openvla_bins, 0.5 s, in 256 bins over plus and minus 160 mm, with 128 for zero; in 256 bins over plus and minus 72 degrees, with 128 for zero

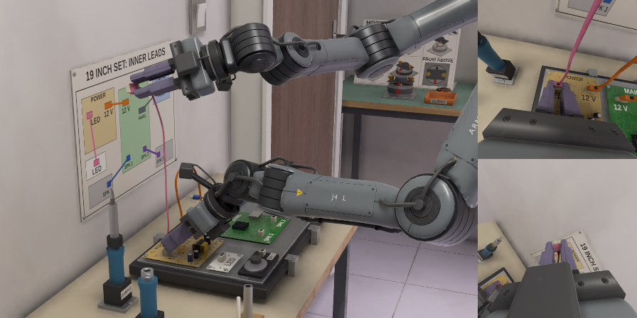R -172 -129 1265, -95 29 14, -26 -95 18, 17. L -126 157 1384, -69 56 46, 37 -28 89, 17. Base. Camera 645, 0 -95 -30

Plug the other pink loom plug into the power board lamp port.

128 128 128 128 128 128 0 127 131 129 129 129 128 1 128 128 128
